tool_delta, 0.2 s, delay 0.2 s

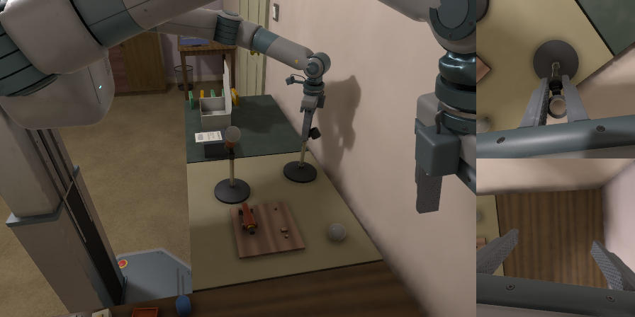R 247 263 199, 28 96 -4, -5 -3 -100, 128. L 250 537 902, 0 100 0, 38 0 93, 23. Base. Camera 1494, 0 58 81, 100 0 0

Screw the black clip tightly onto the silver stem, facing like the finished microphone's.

R500500500 L500500500500500500525 B500500500
